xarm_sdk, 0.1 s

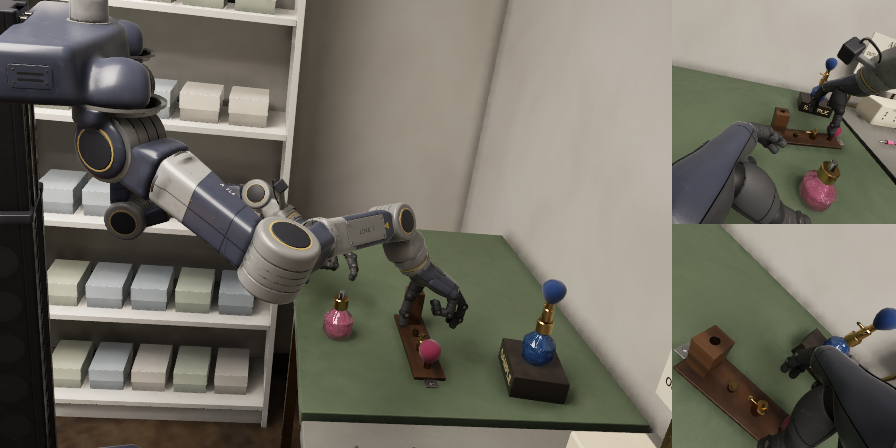R 635 -219 77, 0 0 -100, 100 -5 0, 82, tips 15 -2 124, 24 95 125, 6 95 126, -10 40 66, -21 39 60. L 483 -52 91, 4 -80 -60, -100 1 -7, 86, tips 15 3 124, 24 -97 125, 7 -97 125, -10 -40 66, -21 -39 60. Base. Camera 92 -1174 697, 31 87 -38, 95 -28 11
right.set_servo_cartesian([635.2, -218.7, 77.0, -180.0, -0.1, 87.3])
right.set_gripper_position(729)
right.move_thumb(14.9, -2.0, 124.3)
right.move_index(23.9, 95.3, 125.3)
right.move_middle(6.5, 95.3, 125.5)
right.move_ring(-9.7, 39.9, 65.9)
right.move_little(-21.5, 39.0, 59.7)
left.set_servo_cartesian([483.1, -51.6, 91.0, -173.0, -52.6, -96.2])
left.set_gripper_position(757)
left.move_thumb(14.9, 3.4, 124.5)
left.move_index(23.5, -97.2, 125.1)
left.move_middle(6.6, -97.0, 125.2)
left.move_ring(-9.9, -40.2, 65.9)
left.move_little(-21.4, -39.1, 59.7)
base.move(0.0, 0.0, 0.0)

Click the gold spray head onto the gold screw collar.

right.move_thumb(14.4, -2.2, 124.3)
right.move_ring(-9.7, 39.7, 65.8)
right.move_little(-20.8, 39.6, 59.0)
left.set_servo_cartesian([483.7, -57.4, 82.8, -178.1, -54.7, -89.6])
left.set_gripper_position(761)
left.move_thumb(14.7, 4.2, 124.9)
left.move_index(23.2, -97.9, 125.4)
left.move_middle(6.6, -96.9, 125.2)
left.move_ring(-9.9, -40.2, 66.1)
left.move_little(-20.9, -39.2, 59.1)
base.move(-0.2, -0.1, 0.0)
